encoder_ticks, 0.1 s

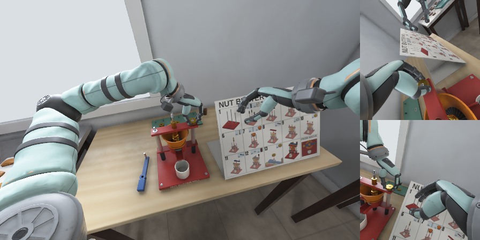R joints 97 57 -56 112 99 -62 77, 490 22 1109, -11 49 -86, 85 49 18, 26, tips 13 20 105, 20 59 105, 6 59 105. L joints 84 81 -50 119 115 -77 41, 484 177 1045, 0 -1 -100, -74 68 0, 18, tips 18 -23 104, 17 -52 105, 3 -53 105. Torso joints 193. Base. Head 28 29. Camera 174 42 1324, 66 41 -63, 46 -88 -9
3146,2694,1408,3321,3176,1345,2930,26,13,20,105,20,59,105,6,59,105,2999,2966,1477,3405,3357,1172,2516,18,18,-23,104,17,-52,105,3,-53,105,193,0,0,2048,2367,2381

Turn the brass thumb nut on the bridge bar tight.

3147,2692,1407,3319,3176,1345,2929,26,13,20,105,20,59,105,6,58,105,2999,2967,1477,3401,3361,1169,2513,2,16,-46,95,16,-35,98,4,-44,101,193,0,0,2048,2366,2381
